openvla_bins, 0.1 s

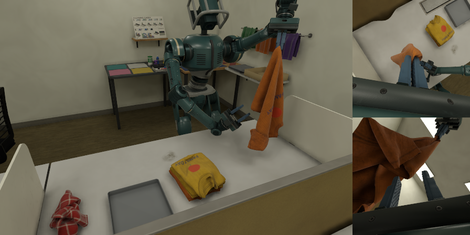R 343 -33 1071, 53 -48 -70, -60 -80 9, 41. L 439 -296 904, -18 98 -1, -93 -16 33, 4. Base. Camera 706, 0 -89 -46

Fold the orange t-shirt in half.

131 125 124 128 128 128 96 128 128 128 128 128 128 0 128 128 128
